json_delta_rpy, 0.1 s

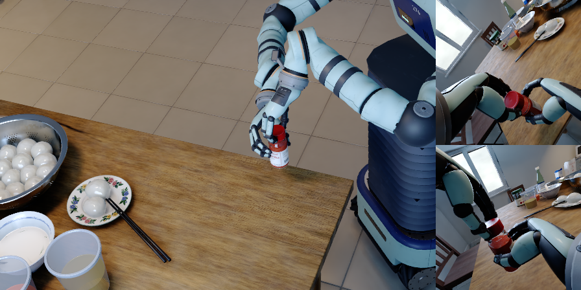R 601 167 115, -13 93 -34, 99 14 0, 36, tips 13 14 105, 18 62 105, 3 63 105. L 598 172 167, 1 -1 -100, -86 -50 -1, 31, tips 12 -17 104, 18 -62 105, 3 -60 105. Camera 965 1173 1188, -16 -70 -70, -93 35 -14

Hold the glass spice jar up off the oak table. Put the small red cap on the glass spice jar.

{"right": {"grip": 0.26}, "left": {"position": {"x": -0.3, "y": -0.2, "z": -0.2}, "grip": 0.20}}
